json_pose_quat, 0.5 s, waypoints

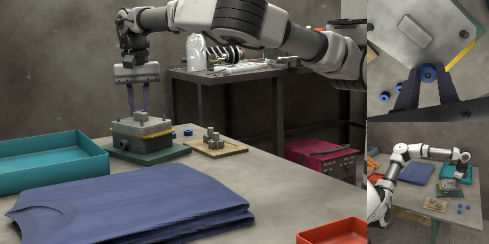R 743 -134 99, 0 0 -100, 100 7 0, 24. Base. Camera 696 1056 328, -5 -97 -22, -100 6 -6
{"arm": {"position": [0.743, -0.134, 0.099], "rotation": [0.001, 0.682, 0.731, 0.002], "gripper": 0.024}, "base": [0.000, 0.000, 0.000]}

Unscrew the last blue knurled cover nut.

{"arm": {"position": [0.744, -0.135, 0.099], "rotation": [0.005, 0.643, 0.766, 0.000], "gripper": 0.034}}
